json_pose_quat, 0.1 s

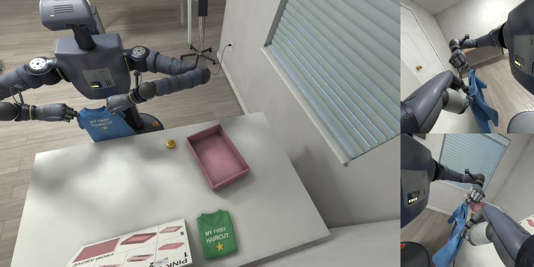R 314 -109 989, -24 42 -87, 18 90 39, 0, tips 15 37 125, 17 51 126, 7 45 63, -10 43 56, -22 41 51. L 317 57 986, -25 -41 -88, -15 91 -39, 0, tips 15 -39 123, 18 -54 124, 7 -45 63, -10 -43 56, -22 -42 51. Base. Camera 955 269 1677, -50 18 -85, 27 96 5
{"right": {"position": [0.314, -0.109, 0.989], "rotation": [0.140, -0.062, -0.966, -0.210], "gripper": 0.000, "thumb": [0.015, 0.037, 0.125], "index": [0.017, 0.051, 0.126], "middle": [0.007, 0.045, 0.063], "ring": [-0.010, 0.043, 0.056], "little": [-0.022, 0.041, 0.051]}, "left": {"position": [0.317, 0.057, 0.986], "rotation": [0.140, 0.050, -0.967, 0.207], "gripper": 0.000, "thumb": [0.015, -0.039, 0.123], "index": [0.018, -0.054, 0.124], "middle": [0.007, -0.045, 0.063], "ring": [-0.010, -0.043, 0.056], "little": [-0.022, -0.042, 0.051]}, "base": [0.000, 0.000, 0.000]}

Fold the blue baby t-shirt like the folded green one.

{"right": {"position": [0.327, -0.109, 0.971], "rotation": [0.155, -0.058, -0.966, -0.198], "thumb": [0.017, 0.058, 0.117], "index": [0.021, 0.031, 0.117], "middle": [0.007, 0.044, 0.063], "little": [-0.021, 0.041, 0.052]}, "left": {"position": [0.330, 0.057, 0.969], "rotation": [0.154, 0.045, -0.968, 0.194], "thumb": [0.017, -0.052, 0.118], "index": [0.019, -0.042, 0.119], "ring": [-0.011, -0.043, 0.056], "little": [-0.021, -0.041, 0.051]}}
